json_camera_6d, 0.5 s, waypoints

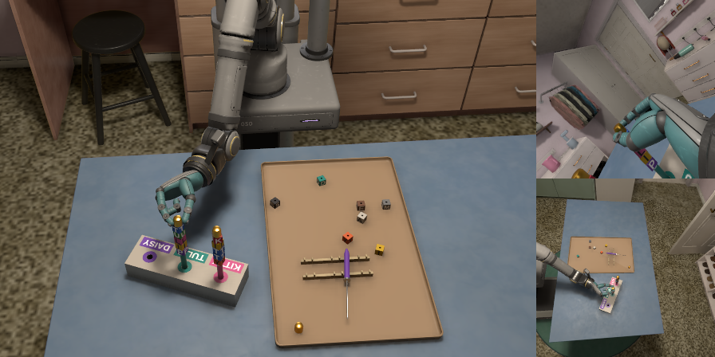R -159 72 1105, 21 72 -66, -98 15 -15, 4, tips 12 28 104, 13 51 106, 6 38 53. Base. Camera 1852, 0 -70 -71
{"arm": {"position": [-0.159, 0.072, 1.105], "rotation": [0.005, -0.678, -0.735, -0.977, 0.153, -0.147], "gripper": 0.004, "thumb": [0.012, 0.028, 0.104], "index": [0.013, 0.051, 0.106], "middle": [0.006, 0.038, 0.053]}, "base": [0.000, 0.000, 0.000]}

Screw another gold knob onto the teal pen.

{"arm": {"position": [-0.159, 0.070, 1.103], "rotation": [0.010, -0.679, -0.734, -0.936, 0.251, -0.246], "gripper": 0.013, "thumb": [0.013, 0.022, 0.104], "index": [0.013, 0.057, 0.105], "middle": [0.006, 0.037, 0.057]}, "base": [0.000, 0.000, 0.001]}
